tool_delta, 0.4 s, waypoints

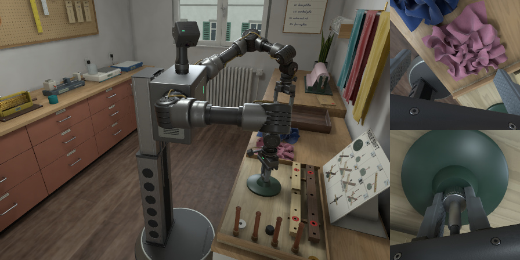R 329 723 946, 0 100 0, -22 0 97, 26. L 507 517 1361, 0 100 0, 42 0 -91, 110. Base. Camera 789, 0 45 89, 100 0 0

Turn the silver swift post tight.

R500500500500500615474 L500499500 B500500500
